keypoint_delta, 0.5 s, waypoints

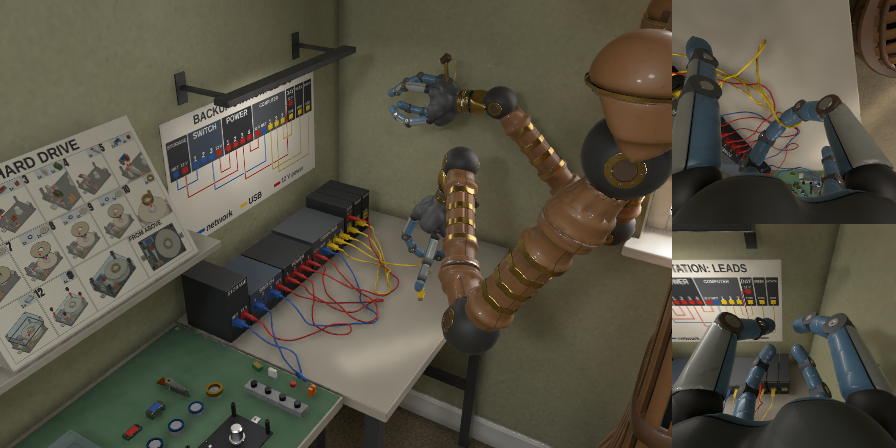R 168 572 1714, -84 14 53, 46 70 55, 42, tips 0 -31 179, 31 0 179, 0 31 179, -31 0 179. L 221 885 1409, -22 97 13, 95 24 -19, 0, tips 0 8 163, 123 0 175, -1 -10 163, -116 0 177. Base. Camera 1011, 0 49 87, 100 0 0

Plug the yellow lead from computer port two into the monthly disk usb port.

R500500500t500500500i500500500m500500500r500500500 L500500500505501499496499500t500484487i506500497m501524480r500500500 B500500500
